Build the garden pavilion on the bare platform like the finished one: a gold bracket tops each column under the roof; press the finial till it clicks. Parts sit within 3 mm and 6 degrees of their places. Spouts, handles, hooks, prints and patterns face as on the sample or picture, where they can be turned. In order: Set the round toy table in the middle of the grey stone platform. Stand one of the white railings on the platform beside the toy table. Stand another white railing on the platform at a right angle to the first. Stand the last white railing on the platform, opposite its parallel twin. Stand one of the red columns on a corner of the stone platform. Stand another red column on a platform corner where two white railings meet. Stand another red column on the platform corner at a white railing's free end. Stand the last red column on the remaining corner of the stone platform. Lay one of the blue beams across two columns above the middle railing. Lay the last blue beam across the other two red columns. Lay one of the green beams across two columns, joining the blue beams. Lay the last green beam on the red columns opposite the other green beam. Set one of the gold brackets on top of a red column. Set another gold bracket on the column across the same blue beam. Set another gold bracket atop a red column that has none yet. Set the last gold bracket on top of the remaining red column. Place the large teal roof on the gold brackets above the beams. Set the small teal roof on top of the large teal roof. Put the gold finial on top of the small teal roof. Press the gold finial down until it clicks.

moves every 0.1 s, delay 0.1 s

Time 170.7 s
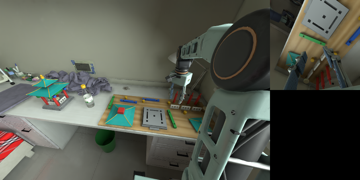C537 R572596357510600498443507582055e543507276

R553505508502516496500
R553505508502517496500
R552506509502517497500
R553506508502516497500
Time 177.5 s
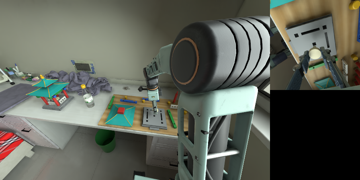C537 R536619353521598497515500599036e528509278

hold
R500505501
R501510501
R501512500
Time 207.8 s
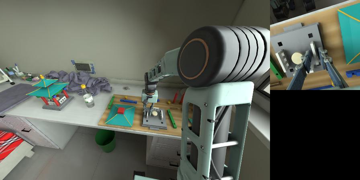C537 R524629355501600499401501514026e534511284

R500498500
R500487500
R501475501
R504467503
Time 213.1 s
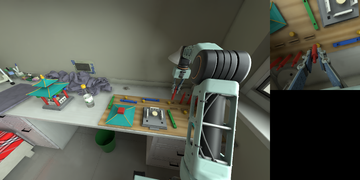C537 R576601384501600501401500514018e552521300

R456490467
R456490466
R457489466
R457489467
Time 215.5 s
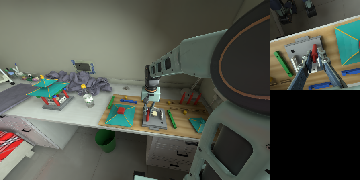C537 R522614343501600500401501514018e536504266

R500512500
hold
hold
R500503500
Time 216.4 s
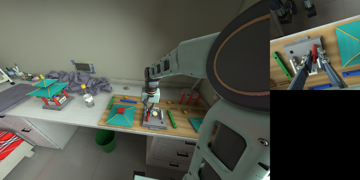C537 R522616343500600500401501514018e536505267

hold
hold
hold
R500498500
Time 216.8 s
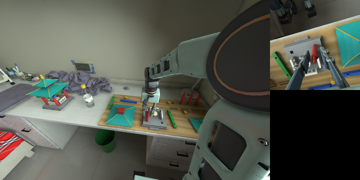C537 R522616343500600500401501514035e536505267

R500487500
R500473500
R500461500
R501453501
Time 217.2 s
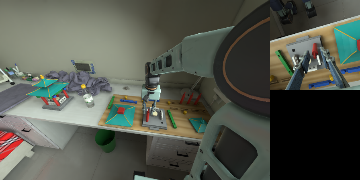C537 R522605343500600500401500514035e536504263

R507455504
R514461508
R524475514
R532487520
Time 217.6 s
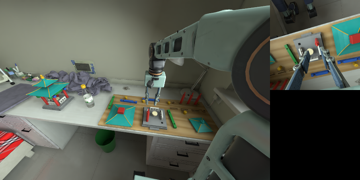C537 R528589346500600500401500514035e538503261

R540497525
R545503527500500500500
R547506528
R546506528
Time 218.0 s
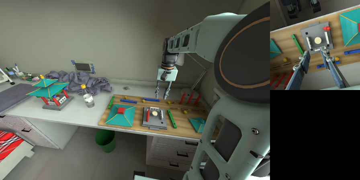C537 R546589357500600499401500514035e540506271

R547505528
R546505527501500500500
R546505527
R545505527
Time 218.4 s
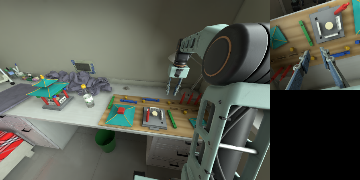C537 R564591368500600499401500514035e544510282

R546505528
R546505528
R546505527
R545506526
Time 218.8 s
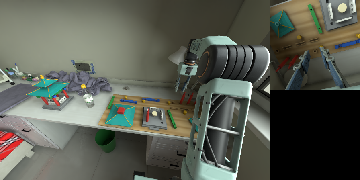C537 R584593380500600499401500514035e553519296

R541510524
R534513521
R524516515
R514516509
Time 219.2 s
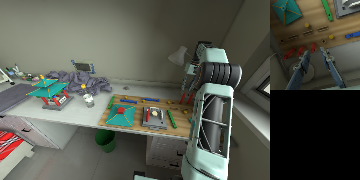C537 R601597389500600499401500514035e564533309

R505510504501500500500
hold
R500499500
hold
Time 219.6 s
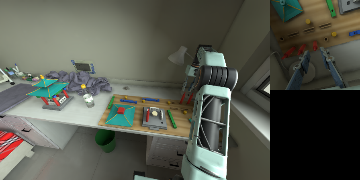C537 R603601391500600500401500514035e566537312

R500502500
R499512500
R499523500
R499531500
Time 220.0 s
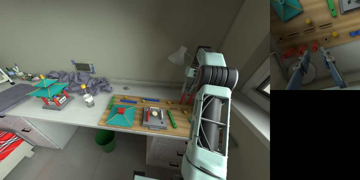C537 R603606391500600500401500514035e566536312

R499534500
R500528500
R500521500
R500510500
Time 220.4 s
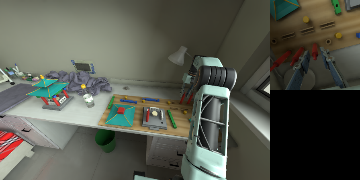C537 R603617391500600500401500514035e566537312

hold
R500500500
R500500500500500500465
hold
hold
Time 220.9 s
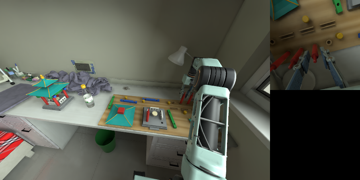C537 R603619391500600500401500514034e566537313

hold
hold
hold
R500498500
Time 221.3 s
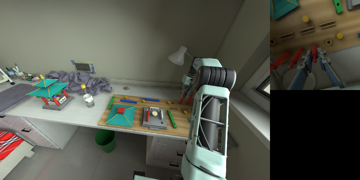C537 R603619391500600500401500514018e566537313

R500491500
R499482500
R496472498
R490466497
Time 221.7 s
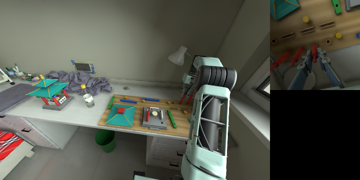C537 R603614391500600500401500514018e565536311

R478470494
R466478490
R456485487
R450488486
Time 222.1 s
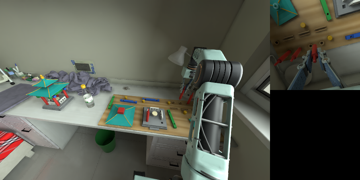C537 R594603388500600500401500514018e560529307

R448490485
R448489484
R448489484
R449489485
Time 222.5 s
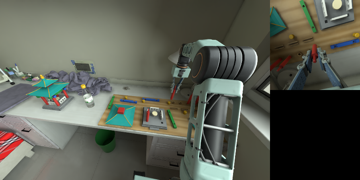C537 R572598382500600501401500514018e549519297

R449490485499500500500
R449490485
R449490485
R452491486
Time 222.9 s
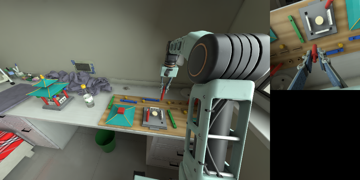C537 R549593375500600500401500514018e541513288

R457500488
R462512489
R473525492
R485533496
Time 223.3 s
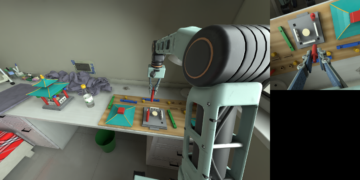C537 R530594369500600500401500514018e536510283

R494533499
R498524499
R500512499
R500503500
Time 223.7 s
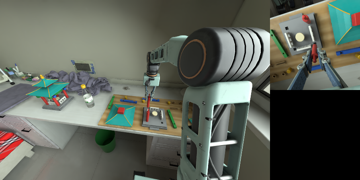C537 R526607368500600500401500514018e535511285

hold
R500500500
R500501500
R500507501
R500513501
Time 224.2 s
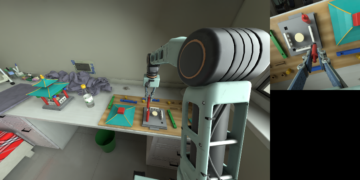C537 R526608368500600500401500514018e535511286

R500514500
R500511500
R500509500
R500510500
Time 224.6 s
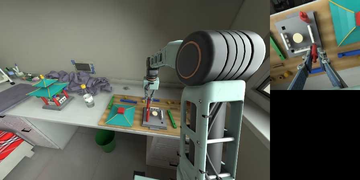C537 R526613369500600500401500514018e535512287

R500511500
R500512500
hold
R500507499
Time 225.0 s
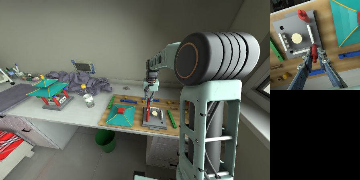C537 R526616369500600500401500514018e535513289

hold
hold
R500503500
R500500500499500500517
hold
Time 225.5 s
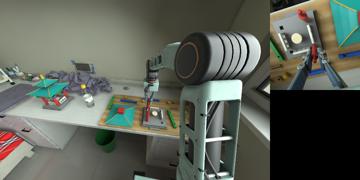C537 R526616369500600500401500514019e535513288

hold
hold
R500497500
R500487500
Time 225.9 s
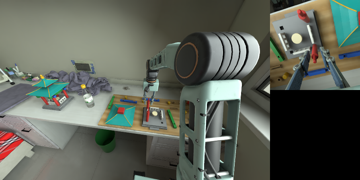C537 R526616369500600500401500514035e535513288

R500474500
R500461500
R501454500
R507454502
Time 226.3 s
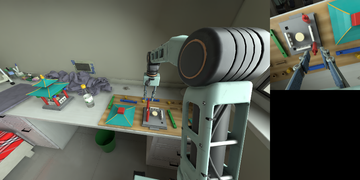C537 R526600368500600500401500514035e535510284

R516461504
R528476506
R538488508
R546498511
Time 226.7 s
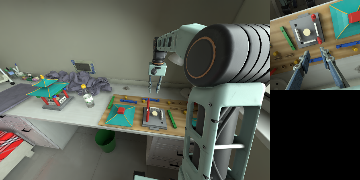C537 R535588370500600500401500514035e537510283

R551503512
R552505512
R553505511
R552505511
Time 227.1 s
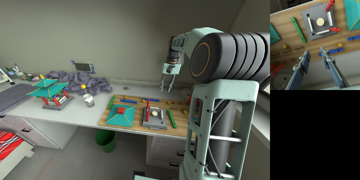C537 R556589375500600499401500514035e543513289

R553505512
R553505512
R553505512
R552505512501500500500
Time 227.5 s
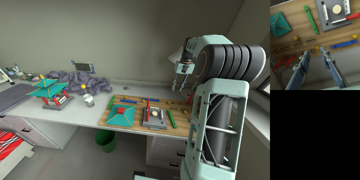C537 R579591380500600499401500514035e551518297

R552505511
R552505511
R552506512
R546510511
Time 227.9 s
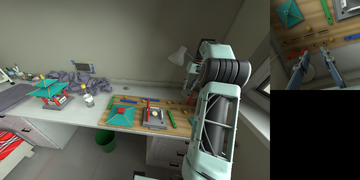C537 R605593386499600500401499514035e566533308

R539514509
R527516506
R516516504
R507510502
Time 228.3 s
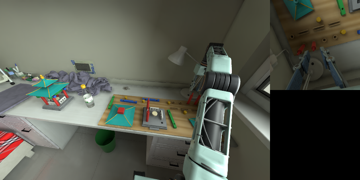C537 R617600389499600500401499514035e575545314

hold
hold
hold
R499512500
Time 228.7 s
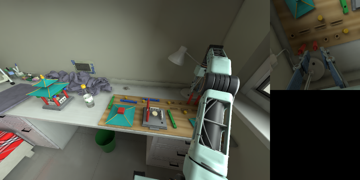C537 R618601389500600500401500514035e575545314

R499524500
R500531500
R500533500
R499529500
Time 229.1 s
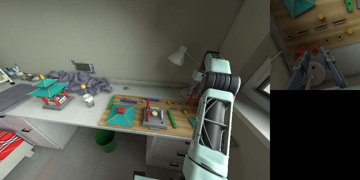C537 R618611389500600500401500514035e574543313

R499521500
R500510500
hold
R500500500
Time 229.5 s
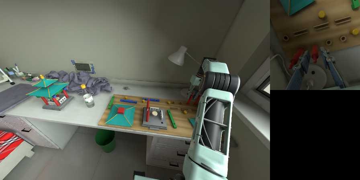C537 R618619389500600500401500514035e574543314

R500500500500500500465
hold
hold
hold
hold
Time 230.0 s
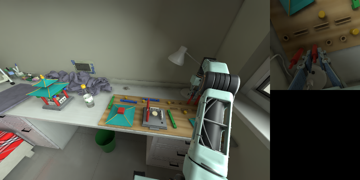C537 R618619389500600500401500514018e574543314

hold
R500499500
R500491500
R499482500
R497473498
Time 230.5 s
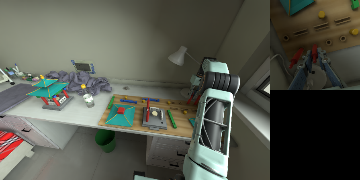C537 R618618389500600500401500514018e574543313

R493468495
R484470489
R475477482
R466484476
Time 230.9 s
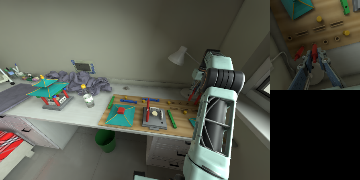C537 R614605387500600500401500514018e571537310

R461489472
R458491470
R457490469
R458490469
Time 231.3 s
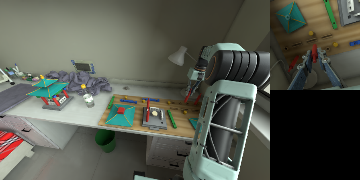C537 R598600375500600501401500514018e559520296

R458491470
R458491470
R457491470
R458490470499500500500
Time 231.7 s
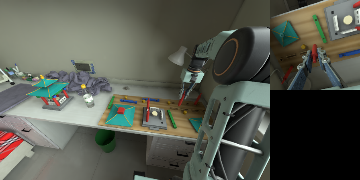C537 R580596362500600501401500514018e549510280

R459491471
R460491472
R461493472
R465503475
